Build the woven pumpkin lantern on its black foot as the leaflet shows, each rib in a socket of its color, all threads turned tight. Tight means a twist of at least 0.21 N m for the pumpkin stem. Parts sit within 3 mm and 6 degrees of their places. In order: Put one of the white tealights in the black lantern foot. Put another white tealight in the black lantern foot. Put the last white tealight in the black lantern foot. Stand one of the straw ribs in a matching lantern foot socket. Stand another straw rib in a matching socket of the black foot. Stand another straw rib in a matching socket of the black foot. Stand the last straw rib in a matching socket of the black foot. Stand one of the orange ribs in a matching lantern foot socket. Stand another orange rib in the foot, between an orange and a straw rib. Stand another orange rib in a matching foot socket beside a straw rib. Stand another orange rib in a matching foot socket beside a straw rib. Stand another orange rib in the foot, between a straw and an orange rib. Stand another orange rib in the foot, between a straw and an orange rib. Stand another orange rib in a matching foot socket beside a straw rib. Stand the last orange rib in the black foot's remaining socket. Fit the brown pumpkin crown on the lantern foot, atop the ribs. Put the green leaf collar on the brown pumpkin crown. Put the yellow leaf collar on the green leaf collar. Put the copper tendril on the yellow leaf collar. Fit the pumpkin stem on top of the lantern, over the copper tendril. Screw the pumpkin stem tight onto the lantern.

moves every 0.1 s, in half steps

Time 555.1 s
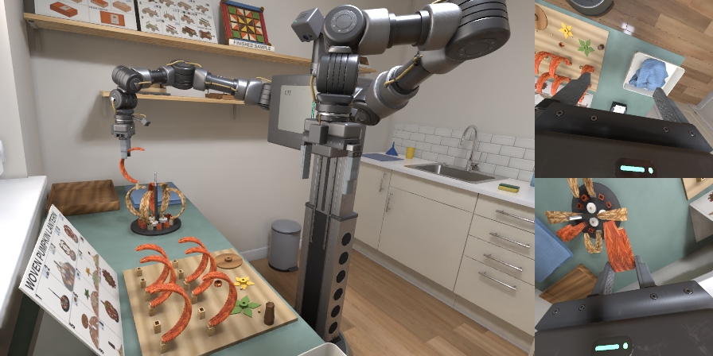C514 R365565541500600500506500400036e410483581 L532541398500600500559500419110e592460400

R462502554500582500500
R475502539500558500500
R487500520500530500500
R495498506
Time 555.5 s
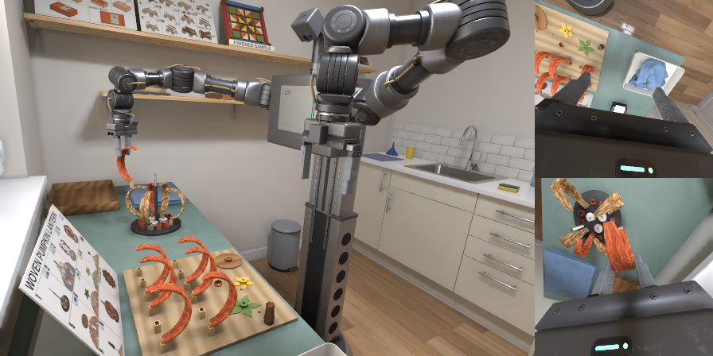C514 R359566550500600500462500408036e409486583 L532541398500600500559500419110e592460400

hold
hold
R500500500500500500500 B500500499
B500500489
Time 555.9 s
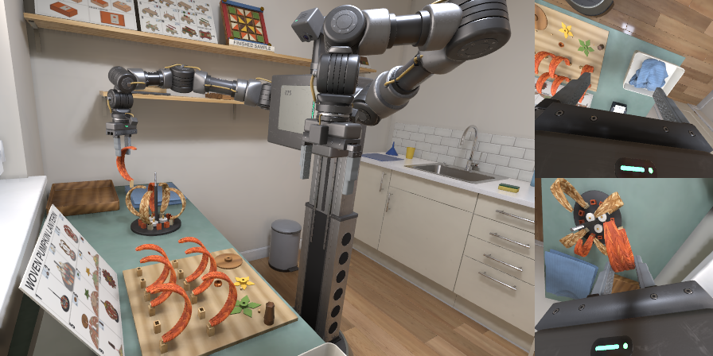C514 R359565549500600500462500408036e409486582 L532541398500600500559500419110e592460400

B500500471
R499500504 B500500454
R498502509 L493498505 B500500449
B500500456
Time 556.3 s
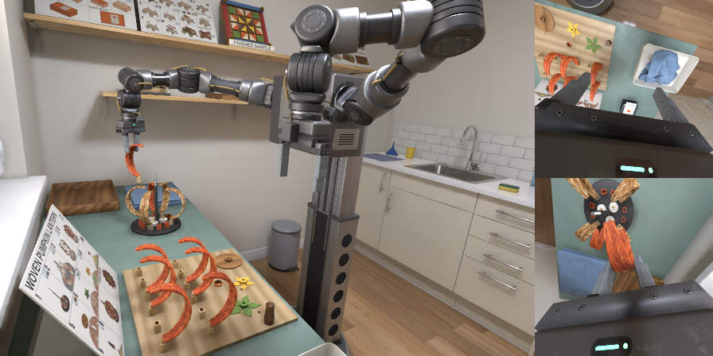C514 R361565571500600500452500412036e414486598 L516541401500600500550500413110e576460397

B500500470
R502498494 L505500497
R504494488 L509502492
hold
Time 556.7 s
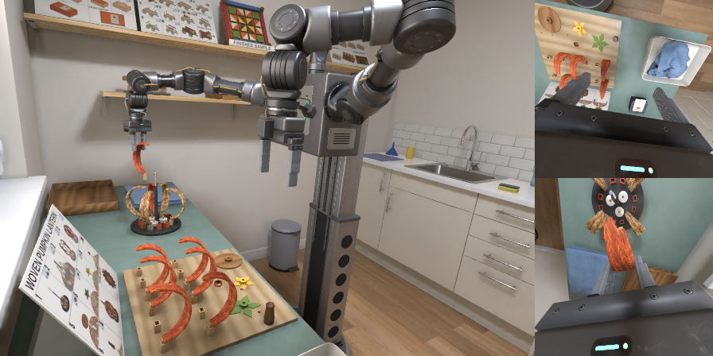C514 R362566581500600500447500415036e417486605 L508541404500600500545500411110e568460396

hold
hold
R498504506
hold
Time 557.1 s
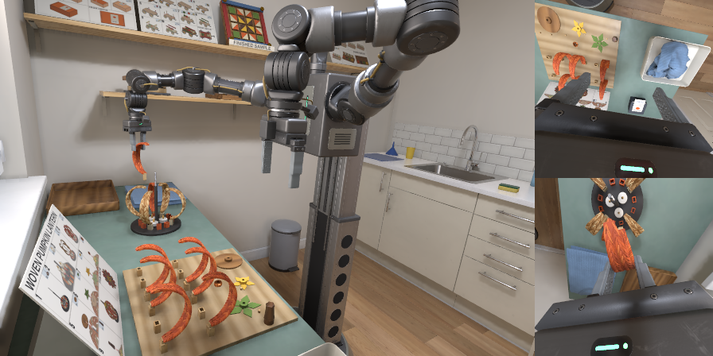C514 R362565580500600500448500415036e417486605 L509541404500600500546500411110e568460396

hold
hold
R503518502
R500542510501502498500
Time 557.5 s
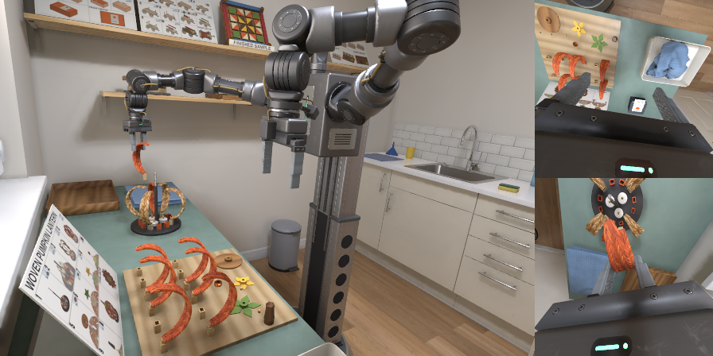C514 R362565580500600500448500415036e417487605 L509541404500600500546500411110e568460396

R500572513
R499590504
R500600500
R500598497
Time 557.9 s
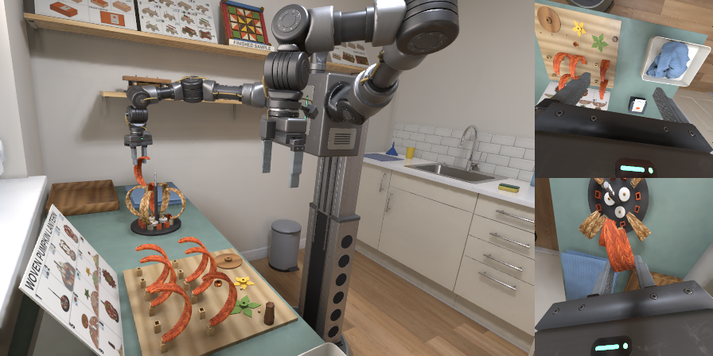C514 R362584582501600501447501415036e416498604 L509541404500600500546500411110e568460396

R501588498
R500576500
R499558502
R499544502
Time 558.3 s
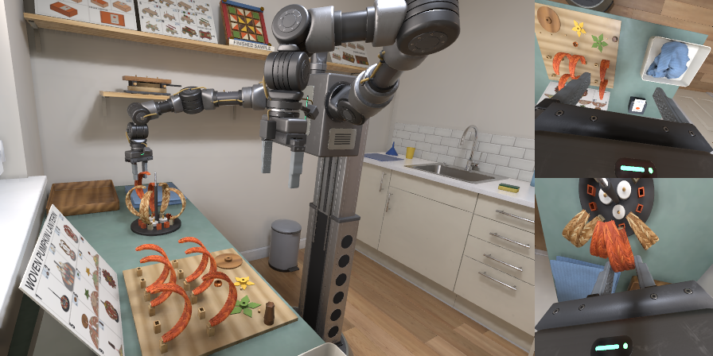C514 R362600582501600501447501415036e416509600 L509541404500600500546500411110e568460396

R500526500
R501516498
hold
R500502500
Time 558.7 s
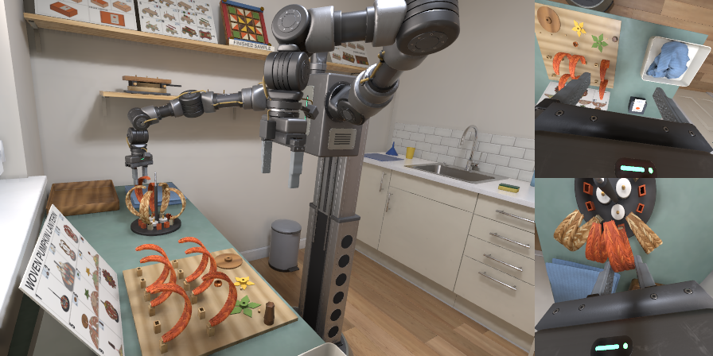C514 R362604582501600500447501415036e417512598 L509541404500600500546500411110e568460396

hold
hold
R500506500
R499512502498500499500
